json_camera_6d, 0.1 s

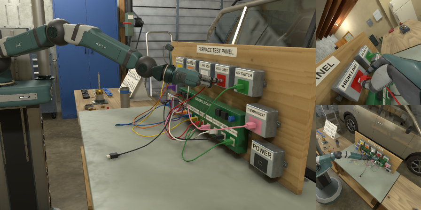R 189 -81 926, 91 12 39, 33 35 -88, 6, tips 15 31 124, 20 57 126, 7 45 63. Base. Camera 395, 0 -97 -24
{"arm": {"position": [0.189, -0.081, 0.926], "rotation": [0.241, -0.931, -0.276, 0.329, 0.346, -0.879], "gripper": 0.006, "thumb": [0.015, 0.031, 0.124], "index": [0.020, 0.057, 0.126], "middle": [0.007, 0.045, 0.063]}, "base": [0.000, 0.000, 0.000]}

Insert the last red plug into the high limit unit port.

{"arm": {"position": [0.192, -0.087, 0.936], "rotation": [0.241, -0.931, -0.273, 0.337, 0.344, -0.877], "gripper": 0.000, "thumb": [0.023, 0.064, 0.109], "index": [0.024, 0.021, 0.105], "middle": [0.007, 0.045, 0.064]}, "base": [0.000, 0.000, 0.000]}
